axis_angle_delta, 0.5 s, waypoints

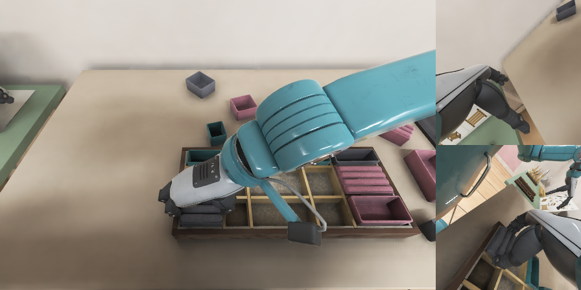R 316 27 55, 3 1 -100, -2 100 1, 65, tips 16 7 124, 20 88 125, 4 87 125. L 456 427 126, 0 0 -100, -100 0 0, 96, tips 15 12 123, 21 -106 124, 4 -106 125. Base. Head 0 54. Camera 203 0 394, 59 0 -81, 0 -100 0

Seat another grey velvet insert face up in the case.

right position: 0.0 0.0 -0.5; gripper: 5.0; thumb: 0.0 1.2 0.0; index: 0.0 -0.7 0.0; middle: 0.0 -0.7 -0.1
left position: 0.0 0.0 0.0
base: 0.0 0.0 0.0
